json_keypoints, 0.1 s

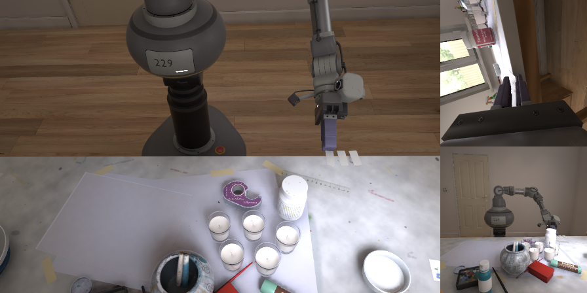R 463 436 10, 94 -6 -34, -34 2 -94, 14. Camera 993 216 637, -64 -6 -77, -4 100 -5
{"arm": {"points": [351.0, 444.1, 50.8, 469.3, 436.0, 25.7, 457.7, 436.6, -6.3]}}

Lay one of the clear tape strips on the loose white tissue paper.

{"arm": {"points": [359.1, 444.3, 47.6, 477.4, 437.0, 22.3, 465.8, 437.5, -9.6]}}
